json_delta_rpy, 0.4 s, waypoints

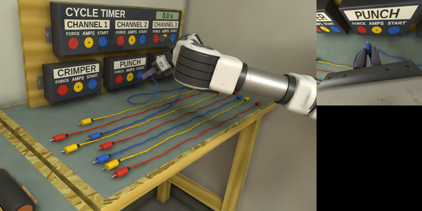R 842 -250 98, 77 -3 -64, -5 -100 -1, 15. Base. Camera 474 673 378, 29 -88 -38, -93 -35 9

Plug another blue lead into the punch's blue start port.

{"arm": {"position": {"x": -2.1, "y": -67.9, "z": -17.8}, "rotation": {"roll": -0.1, "pitch": 0.2, "yaw": -16.6}, "grip": 0.00}, "base": {"forward": 0.1, "left": -0.1, "turn_left": 0.0}}
